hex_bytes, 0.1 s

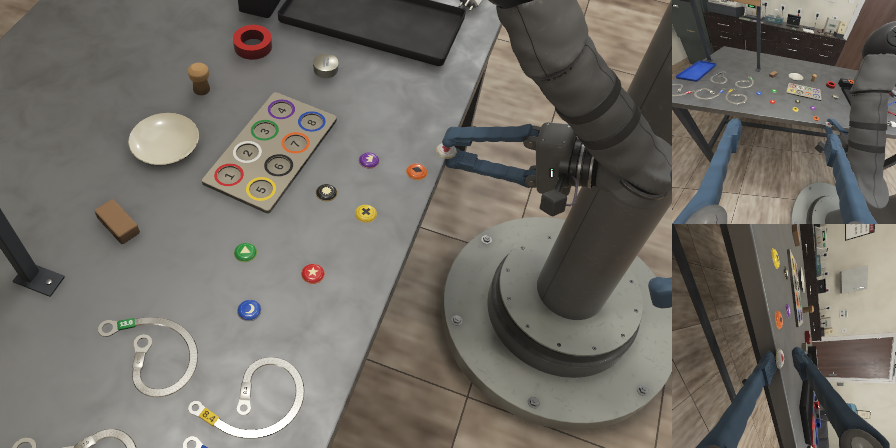R 183 766 677, -89 26 37, -24 -97 10, 26. L 326 544 377, -82 46 35, 39 -1 92, 124. Camera 776, 1 82 58, 100 -1 0

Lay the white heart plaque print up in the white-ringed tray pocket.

800800800800800800F24800800800800800800000
